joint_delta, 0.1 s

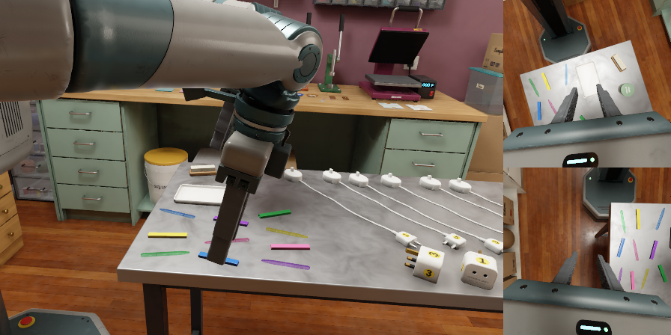R joints 111 37 -110 88 -63 92 -125, 606 -244 139, -23 3 -97, 13 99 -1, 47. L joints 108 26 -100 92 120 -98 56, 551 122 157, -31 5 -95, 15 99 1, 46. Torso joints 584. Camera 655 -669 434, -3 92 -40, 100 6 5

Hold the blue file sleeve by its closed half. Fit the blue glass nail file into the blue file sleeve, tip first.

R446428503450542481549486 L448434488471525495491486
